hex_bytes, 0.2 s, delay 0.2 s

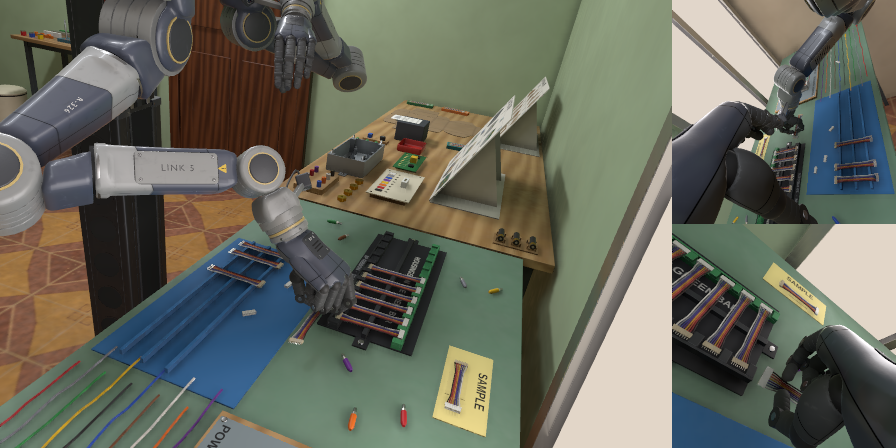R 31 444 596, 2 100 0, 92 -2 -39, 3, tips 17 34 107, 19 59 107, 6 45 62, -10 43 56, -22 42 51. L -82 171 934, 1 97 -26, -6 26 96, 96, tips 15 12 123, 21 -106 124, 4 -106 125, -13 -107 122, -28 -104 102. Base. Camera 490, 5 44 90, 99 -12 0

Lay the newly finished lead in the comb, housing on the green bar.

9D084578F8057F0A95FFF8008217EB8007E87F78008008008008008008008008007FB7FF801800800800000800800800800800800800800800800800800800800800800800800
